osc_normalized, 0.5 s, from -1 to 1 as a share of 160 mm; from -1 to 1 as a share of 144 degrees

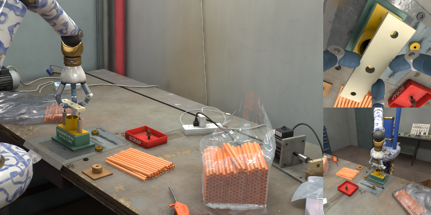R 492 204 137, 0 0 -100, 100 0 0, 36, tips 0 -30 133, 20 13 132, -20 13 132. Base. Camera -387 -1312 718, 61 72 -32, 77 -64 2

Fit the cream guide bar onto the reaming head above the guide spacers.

[0.002, 0.000, -0.071, 0.000, 0.000, 0.000, 0.70, 0.000, 0.000, 0.000, 0.000, 0.000, 0.000, 0.000, 0.000, 0.000, 0.000, 0.000, 0.000]
